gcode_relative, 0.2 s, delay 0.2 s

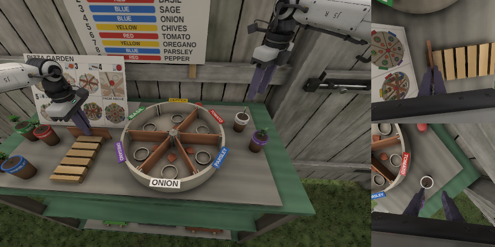R 594 -309 200, 0 0 -100, 49 -87 0, 49. L 583 346 65, 0 0 -100, -99 15 0, 5. Base. Head -5 46. Camera 150 -7 523, 69 -6 -72, -9 -100 0

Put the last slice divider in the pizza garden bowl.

T2 G91 G1 X0.4 Y-2.1 Z28.2 A0.0 B0.0 C-0.3 S0.0
